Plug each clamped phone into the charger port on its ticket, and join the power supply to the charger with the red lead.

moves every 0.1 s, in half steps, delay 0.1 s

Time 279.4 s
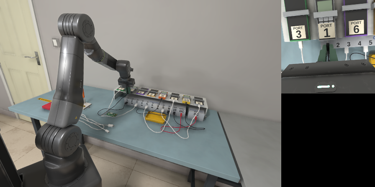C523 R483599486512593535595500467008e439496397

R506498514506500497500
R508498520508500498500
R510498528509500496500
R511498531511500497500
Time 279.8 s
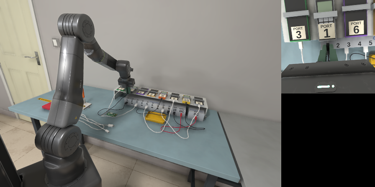C523 R483600487512592536595501467008e439496397

R511498531
hold
R510496528509500496500
R509496525
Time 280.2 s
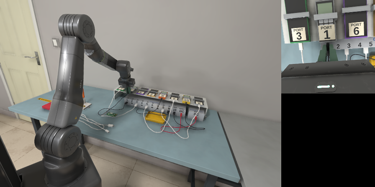C523 R484600488512592537595501467008e439496398

hold
R508496523
R503496511505500498500
R501496498501500498500
R499496497
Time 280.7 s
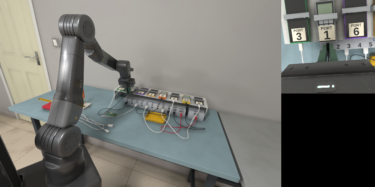C523 R484600488512592537595500467008e439496398

R499496497
R499496497502500501500
hold
hold
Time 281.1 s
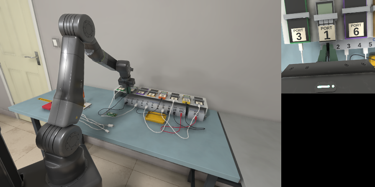C523 R484600488513592537595500467008e439496398

R499496497500500500510
hold
hold
hold
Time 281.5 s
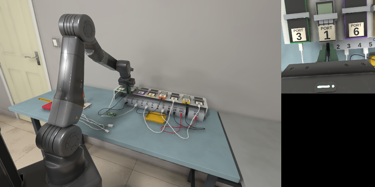C523 R484599488512592537595500467018e439496398

hold
hold
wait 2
R498486492
R495472484500502500500
